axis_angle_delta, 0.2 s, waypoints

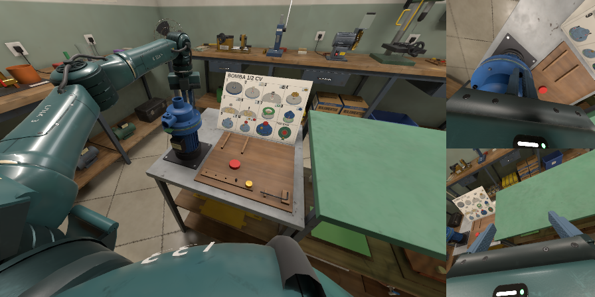R 214 -502 483, 86 4 -50, -4 -99 -14, 110. L 599 362 213, 0 0 -100, 47 -88 0, 9. Base. Head 20 42. Camera 107 29 496, 69 26 -67, 35 -94 0

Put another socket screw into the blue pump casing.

right position: 0.0 0.0 0.0
left position: 0.1 -0.2 0.0; rotation: -0.03 -0.01 -1.00 15.8; gripper: 0.0
base: 0.0 0.0 0.0
head: -0.1 0.0
